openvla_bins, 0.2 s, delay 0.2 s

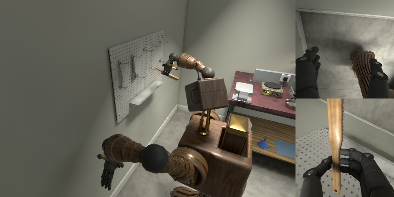R 161 -244 1687, -27 50 82, -10 83 -54, 13, tips 0 -36 146, 23 -3 137, 0 -5 134, -23 -7 132. L -192 440 985, 0 87 50, 47 -44 76, 126, tips 0 76 145, 23 -74 147, 0 -74 147, -23 -74 147. Camera 1750, 0 -87 -50

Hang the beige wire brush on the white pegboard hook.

124 133 130 130 127 142 0 128 129 128 128 126 127 128 127 128 128 125 128 128 128 128 128 128 128 255 128 128 128 128 128 128 128 128 128 128 128 128
